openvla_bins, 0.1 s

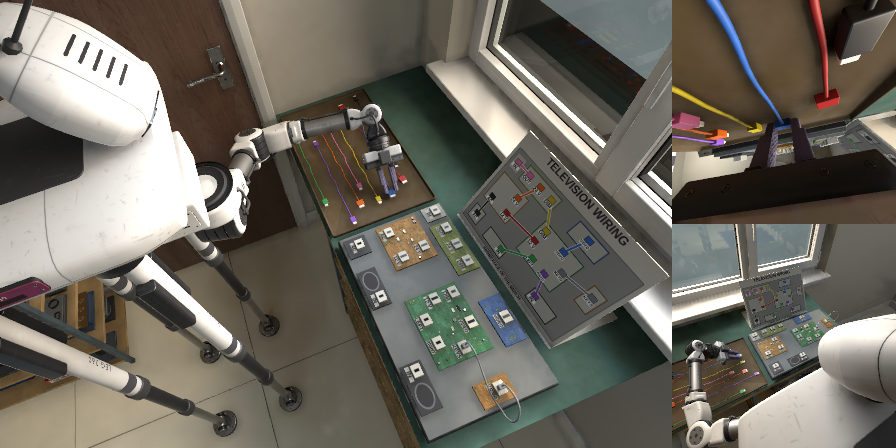R 164 -107 1223, 27 95 15, 96 -28 6, 20. Base. Camera 1006, -11 -54 -83

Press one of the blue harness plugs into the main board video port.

126 118 122 134 125 128 0 128 128 128
